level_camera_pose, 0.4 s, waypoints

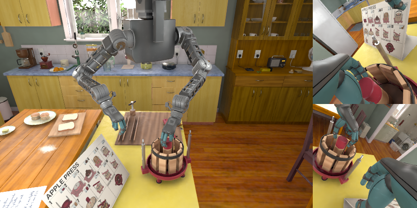R -200 570 860, 1 100 0, 74 -1 -67, 36, tips 15 21 124, 24 72 126, 6 73 125, -10 40 66. L 60 628 841, -1 100 0, 52 0 85, 56, tips 15 -11 124, 24 -83 126, 7 -82 125, -10 -40 65. Base. Camera 1692, 0 44 90, 100 0 0
R450643465501600500574499433036t500500500i500500500m500500500r500500500 L515657460499600500552500585056t500500500i500500500m500500500r500500500 B500500500

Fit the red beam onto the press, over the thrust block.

Rt500499500i500499500 L518645463499600500551500586043t500495500i500509500m500505500r500501501
